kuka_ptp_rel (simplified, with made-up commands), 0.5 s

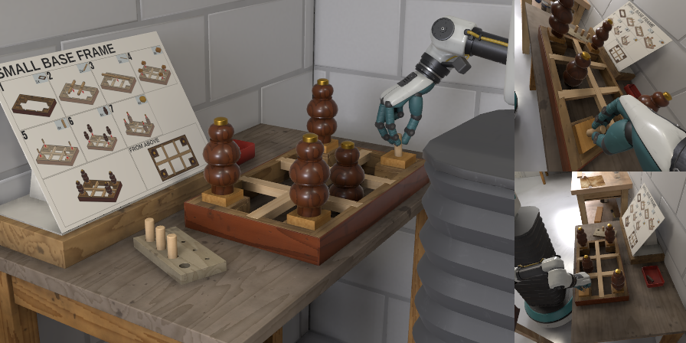R joints 8 49 97 73 -73 -42, 445 -400 102, 1 0 -100, 70 71 0, 5, tips 15 36 124, 24 52 125, 6 59 125, -10 43 56, -22 41 51. Torso joints 404. Base. Camera -251 940 566, 59 -73 -34, -78 -62 -1

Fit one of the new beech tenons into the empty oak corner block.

GRIP(16.2)
SET_thumb({thumb_x -1.5, thumb_y -19.3, thumb_z 4.4})
SET_index({index_x 1.7, index_y 12.1, index_z 1.4})
SET_middle({middle_x 0.3, middle_y 17.6, middle_z 5.1})
SET_ring({ring_x 0.3, ring_y 0.2, ring_z 1.2})
